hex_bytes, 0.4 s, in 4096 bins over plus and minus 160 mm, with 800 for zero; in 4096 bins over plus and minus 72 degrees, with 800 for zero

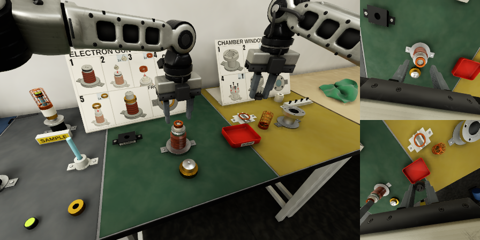R 237 215 420, 0 100 -1, 100 0 -8, 27. L -5 265 372, 0 100 0, 95 0 31, 54. Base. Head 5 37. Camera 394, 0 60 80, 100 0 0

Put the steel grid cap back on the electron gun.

800800800800800800CF258D80272B8027F679F827800800800800800
